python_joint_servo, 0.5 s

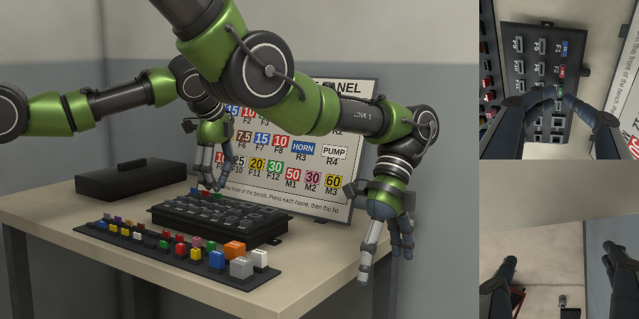R joints 18 37 40 -13 -116 -19, 569 -399 5, 0 0 -100, 100 0 0, 126, tips 0 -75 146, 12 74 147, -12 74 147. L joints -31 15 90 -22 -70 -147, 563 -19 86, 1 0 -100, 100 3 1, 10, tips 0 14 145, 12 -13 146, -12 -13 147. Torso joints 753. Base. Camera -225 -773 376, 73 64 -22, 66 -75 -1
right.servo_j([0.309, 0.654, 0.704, -0.218, -2.022, -0.337])
right.gripper.move(0.126)
right.move_thumb(0.000, -0.075, 0.146)
right.move_index(0.012, 0.074, 0.147)
right.move_middle(-0.012, 0.074, 0.147)
left.servo_j([-0.534, 0.258, 1.564, -0.378, -1.220, -2.557])
left.gripper.move(0.010)
left.move_thumb(0.000, 0.014, 0.145)
left.move_index(0.012, -0.013, 0.146)
left.move_middle(-0.012, -0.013, 0.147)
torso.move(0.753)
base.move(0.000, 0.000, 0.000)

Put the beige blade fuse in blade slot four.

right.servo_j([0.309, 0.654, 0.701, -0.218, -2.020, -0.336])
left.servo_j([-0.550, 0.078, 1.804, -0.468, -1.399, -2.365])
left.gripper.move(0.006)
left.move_thumb(0.000, 0.012, 0.145)
left.move_index(0.012, -0.011, 0.146)
left.move_middle(-0.012, -0.011, 0.147)
